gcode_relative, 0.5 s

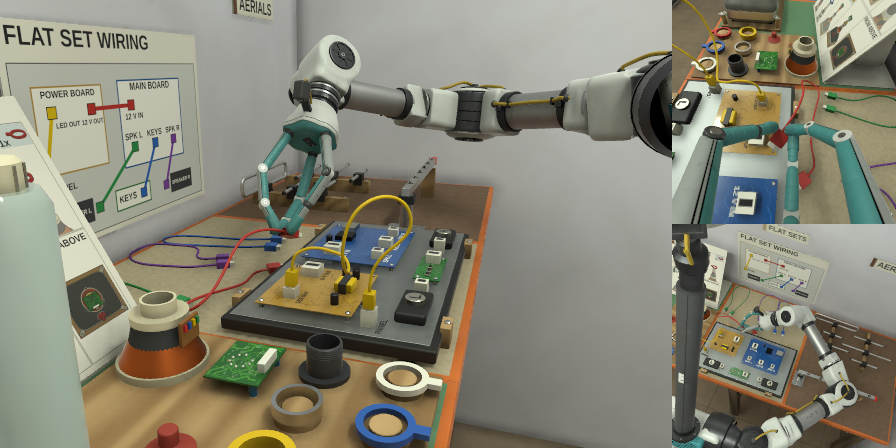R 614 44 829, -3 70 -72, 91 -28 -31, 11, tips 0 -15 200, 6 5 200, 4 13 199. Base. Camera 315 671 1042, 32 -90 -29, -94 -34 1

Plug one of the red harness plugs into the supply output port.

G91 G1 X-26.6 Y6.9 Z0.1 A11.3 B-21.0 C11.3 S0.0
M100 (thumb) 0.0 -2.6 -1.4
